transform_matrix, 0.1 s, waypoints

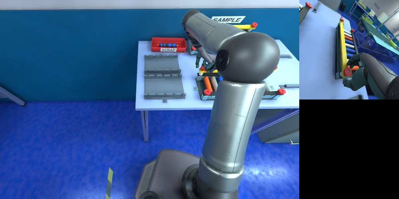R 567 91 90, -1 0 -100, -15 -99 0, 43, tips 13 18 124, 24 78 125, 6 75 125, -10 41 60, -22 40 54. Base. Camera 7 178 573, 50 18 -85, 34 -94 0
matrix: 0.988 -0.154 -0.007 0.567 -0.154 -0.988 -0.002 0.091 -0.006 0.003 -1.000 0.090; gripper: 0.043; thumb: 0.013 0.018 0.124; index: 0.024 0.078 0.125; middle: 0.006 0.075 0.125; ring: -0.010 0.041 0.060; little: -0.022 0.040 0.054
base: 0.000 0.000 0.000

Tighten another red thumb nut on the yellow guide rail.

matrix: 0.991 -0.137 -0.008 0.567 -0.137 -0.991 -0.003 0.091 -0.007 0.004 -1.000 0.092; gripper: 0.044; thumb: 0.014 0.017 0.124; index: 0.023 0.080 0.125; ring: -0.010 0.041 0.065; little: -0.021 0.040 0.057
